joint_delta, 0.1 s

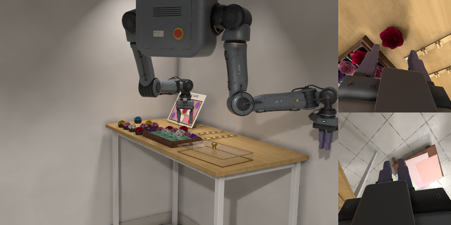R joints -6 2 54 102 30 -102 -68, 201 -590 887, 0 0 -100, -28 -96 0, 16. L joints 16 0 7 77 -38 -93 49, 509 241 853, 0 0 -100, 30 -95 0, 60. Torso joints 554. Base. Camera -1572 -919 1299, 84 51 -16, 52 -85 1

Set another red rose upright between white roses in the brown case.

L520512502471488513508500
